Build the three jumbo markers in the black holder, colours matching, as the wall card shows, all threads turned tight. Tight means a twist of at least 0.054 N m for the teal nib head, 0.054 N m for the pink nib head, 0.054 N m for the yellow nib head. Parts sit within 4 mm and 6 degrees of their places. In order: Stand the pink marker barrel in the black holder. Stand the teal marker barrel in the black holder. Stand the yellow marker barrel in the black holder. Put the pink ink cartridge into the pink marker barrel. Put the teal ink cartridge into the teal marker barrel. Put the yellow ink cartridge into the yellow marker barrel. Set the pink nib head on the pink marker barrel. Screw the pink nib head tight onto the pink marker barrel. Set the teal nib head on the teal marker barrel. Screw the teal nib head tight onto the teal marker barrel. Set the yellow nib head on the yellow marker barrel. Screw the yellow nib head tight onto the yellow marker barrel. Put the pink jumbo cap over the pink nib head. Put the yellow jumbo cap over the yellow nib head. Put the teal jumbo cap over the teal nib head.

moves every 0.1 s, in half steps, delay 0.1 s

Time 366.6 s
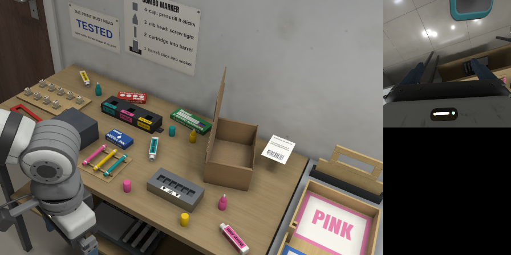C538 R462644345501600500427501569110e374555337

hold
B502500503
B509500510
B518500522
B527501537
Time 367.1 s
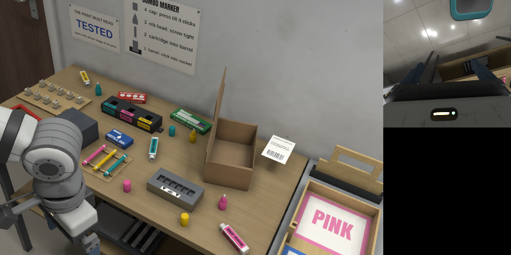C538 R464644349501600500427501568110e376555340

R501502504 B535501550
B542502561
R501500504 B548503571
B552504579
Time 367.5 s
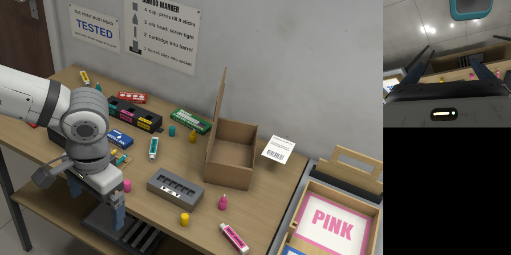C538 R471644375501600500420501560110e385555356

B554505584
R499500502 B553506584
B551507582
B548508575
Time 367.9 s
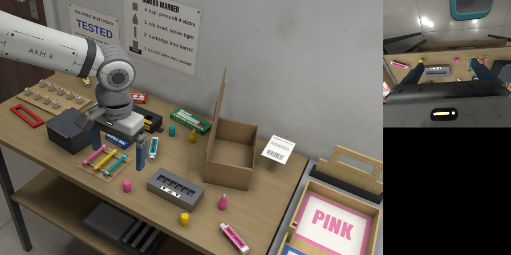C538 R474644414501600500410501543110e393555379

B543509564
R499500498 B537510551
R499500498 B528511533
B519512517
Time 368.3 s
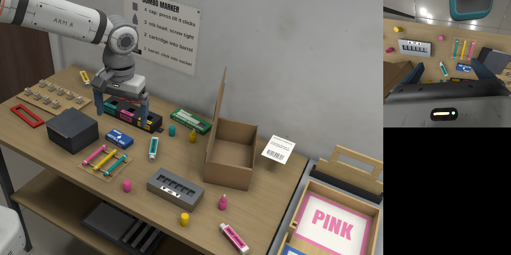C538 R470644446501600500404501528110e396555398

R502498493 B509514501
hold
hold
hold
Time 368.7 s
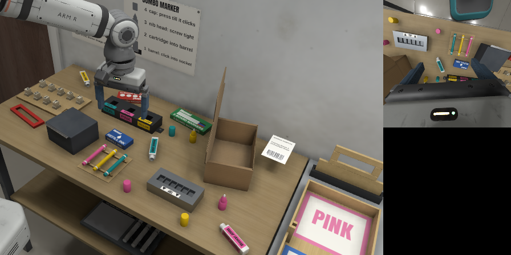C538 R471644447501600500404501527110e397555399

hold
hold
B500500500
R500506500
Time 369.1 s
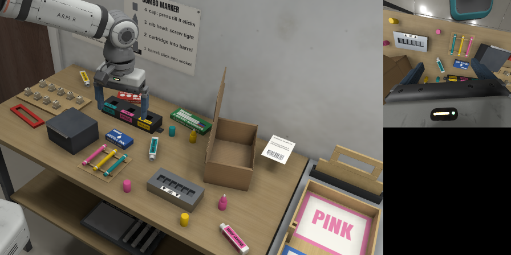C538 R471644447501600500404501528110e397555399

R499516498e500518500
R501534502e500536500
R501548502e500548500
R499556498e502546501
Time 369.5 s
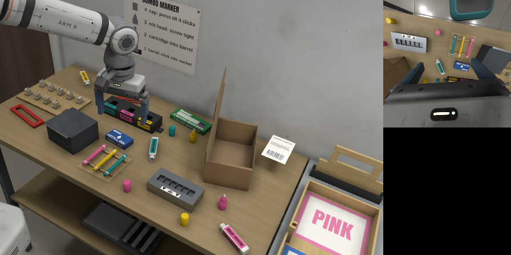C538 R471652447501600500404501527110e397561399

R499552498e502544501
R501544502e500542500
R500540500e500542500
R500540500e500542500
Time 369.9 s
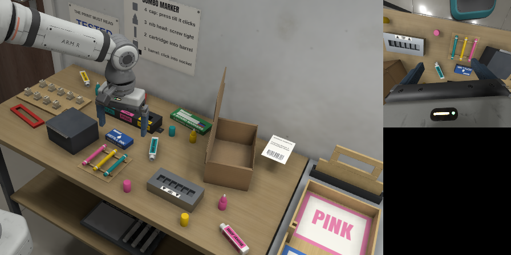C538 R471661447501600500404501527110e397569400

R500540500e500542500
R500538500e499542498
R500532500e497542497
Re495530497
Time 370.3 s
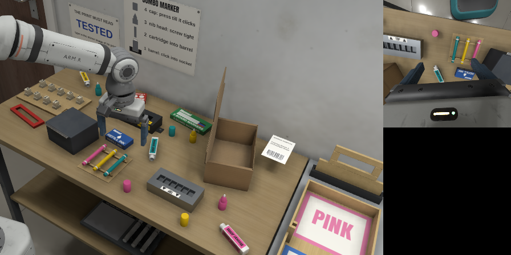C538 R471669447501600500404501527110e397578399

R500504500
hold
hold
hold
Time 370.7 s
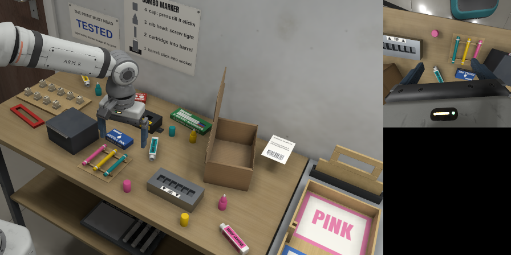C538 R471669447501600500404501527110e397580399

R512498491499500498460
R527496478497498495460
R551492458493496489460
R572486442487492483460
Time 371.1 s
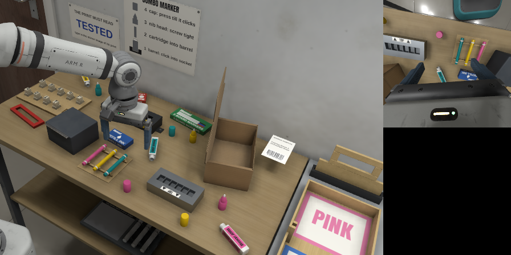C538 R476668443504600498404505526100e398580399

R591480423481488476460
R604478413476482471460
R608484406474476470460
R610490405471472468460
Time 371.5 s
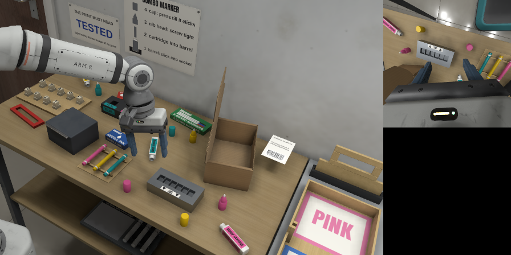C538 R496664425523596485404525512064e401581398

R607500404468470471500
R608508406466466474500
R607524410467462477500
R604536413470462479500
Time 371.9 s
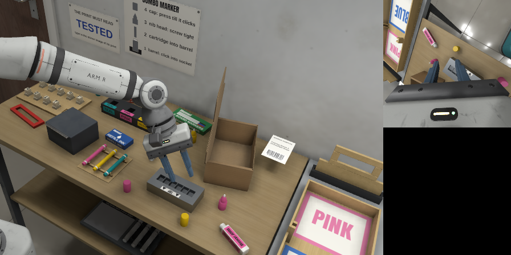C538 R518666406545585473411541483033e409582397

R598556423471462485500
R593570437474464488500
R578578459480472493500
R560576478486478495500
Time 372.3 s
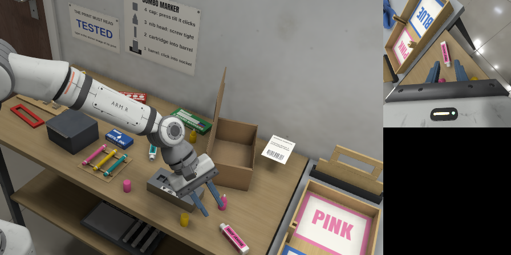C538 R536679393558576471421542455033e423588396

R540560494491486498500
R522542498
R511520501
hold
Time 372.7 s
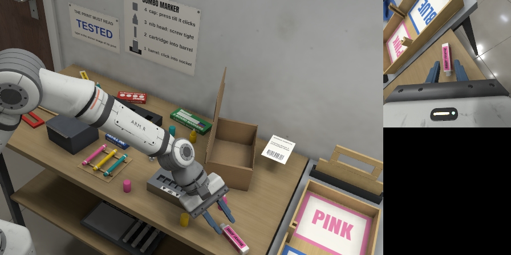C538 R542688392560575471424541449033e431592397

hold
hold
R504508501
R509518502
R515528502
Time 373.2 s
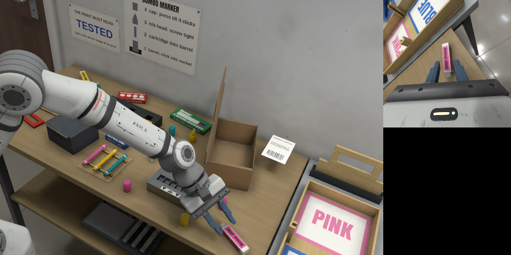C538 R543690392560575471424541449033e432593397

R516530504
R514528505
R511522503
R506512500
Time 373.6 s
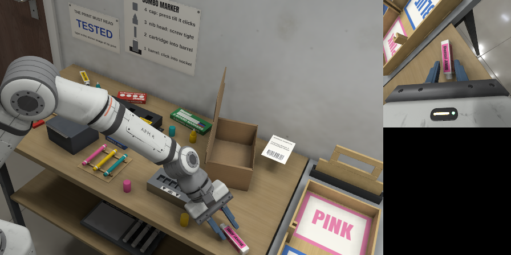C538 R546696393560575471424541449033e437596398

hold
hold
R500498500499500498467
hold
hold
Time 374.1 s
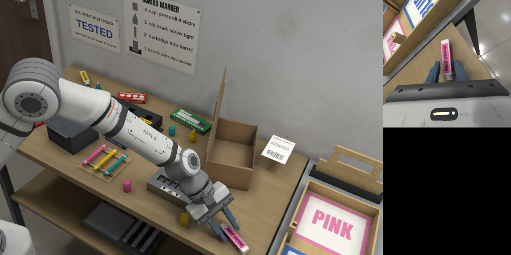C538 R546696393560574471425541449028e437597398

hold
hold
hold
hold
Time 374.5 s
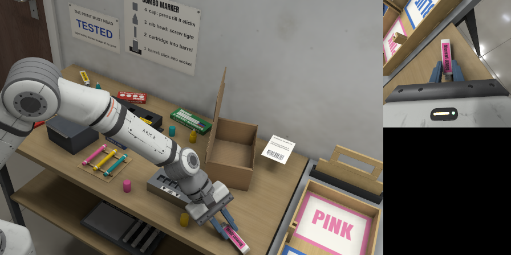C538 R546696393561574471425542449021e437597398

hold
R499490498
R499474498
R500442500
R500418500
R500392500
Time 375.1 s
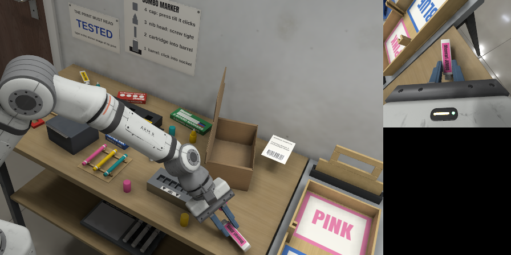C538 R546686393561574471425542449021e432593397

R498380501
R491382504
R480396509
R454422529
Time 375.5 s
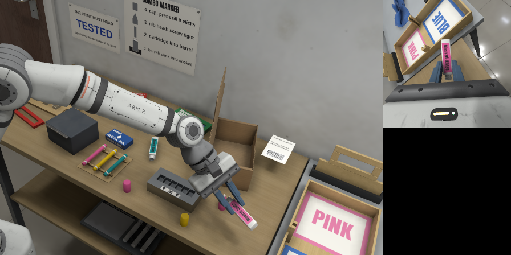C538 R545665393561574471425542449021e422588396

R426446548
R407470570499504504500
R403486581500506508500
R405500589500510515500
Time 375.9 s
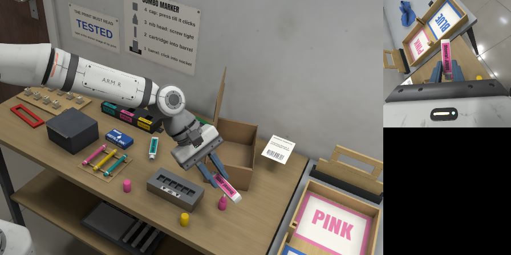C538 R527655406558575470423540450021e408582397

R406504593501514520500
R410508598505514528500
R413510603509512533500
R416514607512508540500
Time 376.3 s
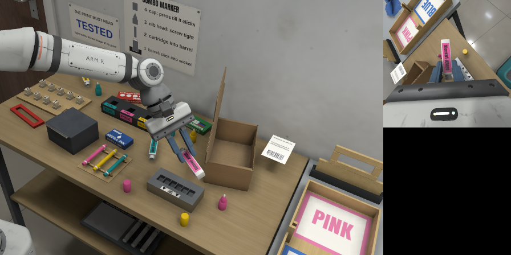C538 R511655423545583467414529458021e405582402

R420516607516504545500
R425514610521500548500
R430514611526494551500
R434512612530488552500
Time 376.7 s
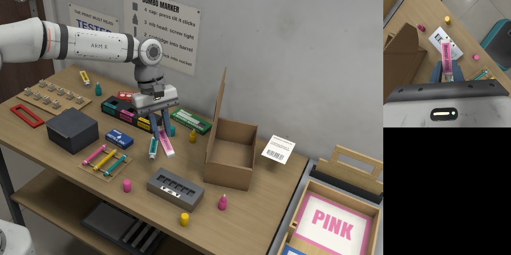C538 R493658448512597480408503461021e410585409

R438512611534484553500
R442510612538480552500
R446510611542476549500
R453510612545472546500
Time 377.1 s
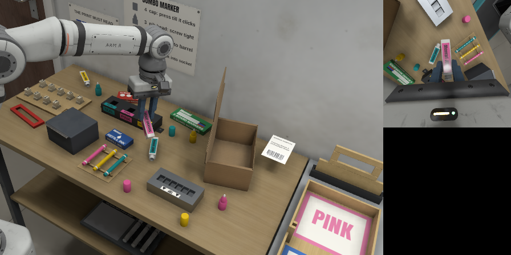C538 R482660468482598501415485449021e418590416

R455508613549470545500
R461510613550470543500
R466514614550470541500
R472520617548470535500
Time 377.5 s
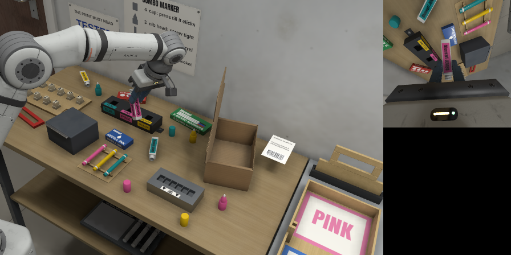C538 R473661491452584524434483427021e429599424

R480530613547472531500
R488544590540476527500
R496554563532482521500
R501552535520490511500
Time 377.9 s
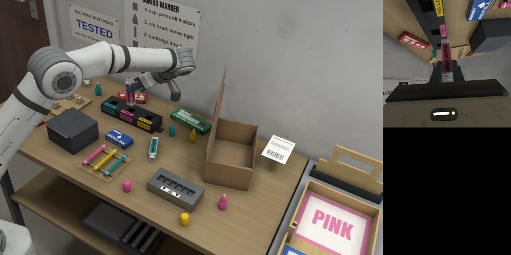C538 R469668511431563535452496412021e439613436

R502538514510496506500
R501520502
hold
hold
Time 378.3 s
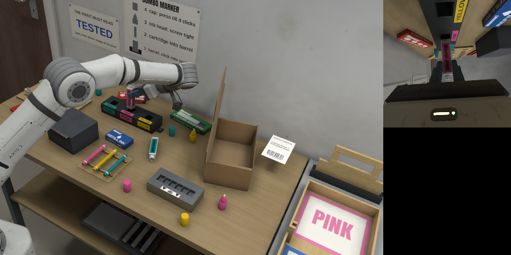C538 R470675514427558536455500411021e441617438

hold
R501504498500502500500
R501508496502506499500
R501512496
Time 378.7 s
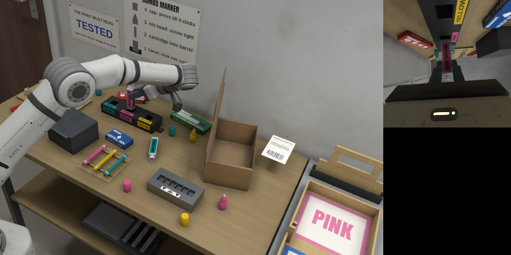C538 R470676514428558538454500411021e441616437

R499516498
R501524502
R500528500
R500530500
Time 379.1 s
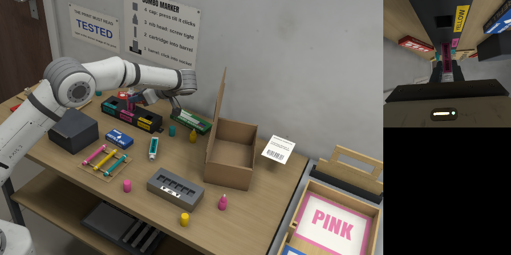C538 R470680514428558539453501412021e442617437

R500532500
R500534500497500497500
R498534501496500493500
R498526501496500493500
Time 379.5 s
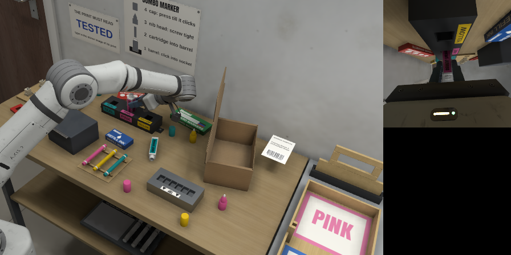C538 R470685514429558539453501412021e442618438

R500526500494500493500
hold
hold
R500514500498498501500
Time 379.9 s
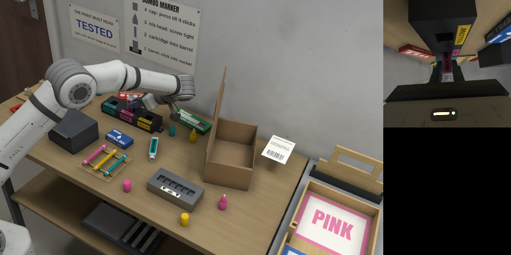C538 R470685514429559539452501412021e442618438

R500502500499498502517
R500500500501498502500
R498500501500500500500
hold
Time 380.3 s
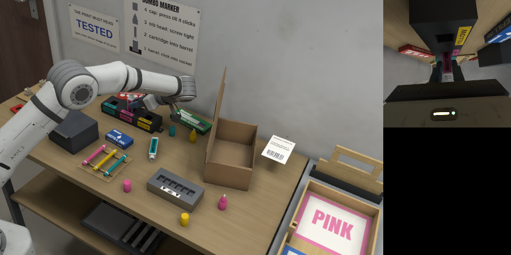C538 R470685514428558539453501412035e443619438

R500498500
hold
hold
hold
R507490496
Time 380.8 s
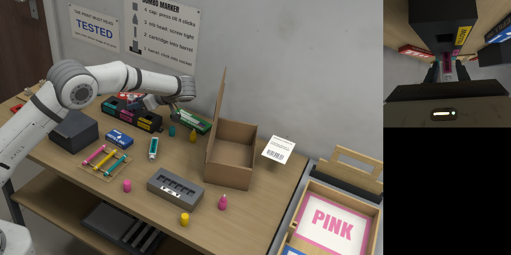C538 R470685514428558539453501412038e443619438

R516480490
R526472475498510499500
R534474456493520496500
R538486430490538492500
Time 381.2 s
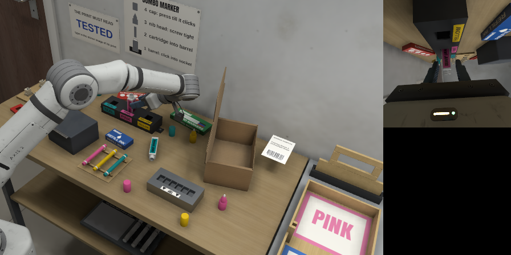C538 R475680509432560542447499415038e443615433

R535502412485554489500
R532510401480564489500
R532512401478568487500
R533516403478572487500
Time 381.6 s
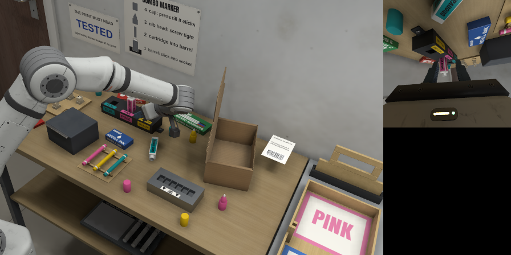C538 R482682490458570558417496445038e433598417

R532516401480572489500
R530518399481566490500
R531522403483558490500
R525524423485544491500
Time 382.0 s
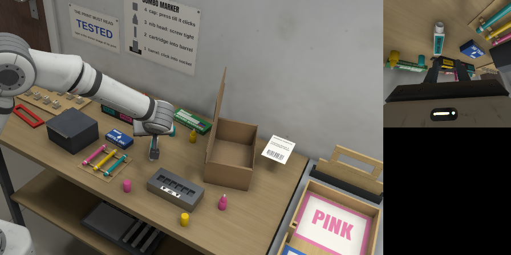C538 R488685469493579561401498490038e420588405

R519528447490530494500
R511530480495516497500
R504526501498508499500
R502516508
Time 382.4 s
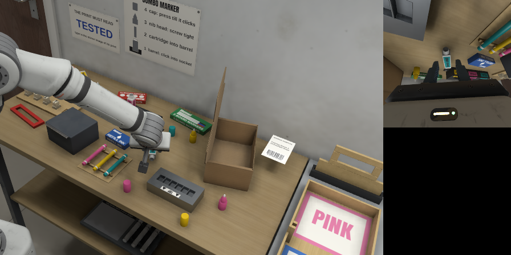C538 R491691463504582557400501506038e419587403

hold
hold
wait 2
R500508506
R500516515
